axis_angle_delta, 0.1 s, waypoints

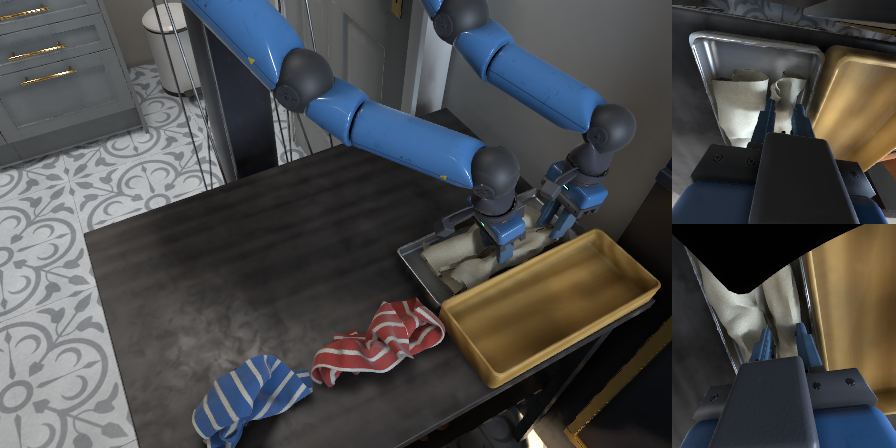R 640 81 57, 7 30 -95, 97 -25 0, 32. L 670 203 52, -3 -10 -99, 97 -25 0, 25. Base. Camera 907 -504 790, -51 41 -76, 63 78 -1

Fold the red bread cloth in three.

right position: 0.0 -0.2 2.7; rotation: 0.00 -0.80 0.60 0.4
left position: 0.0 0.2 2.8; rotation: 0.14 0.26 0.96 0.5
base: 0.0 0.0 0.0
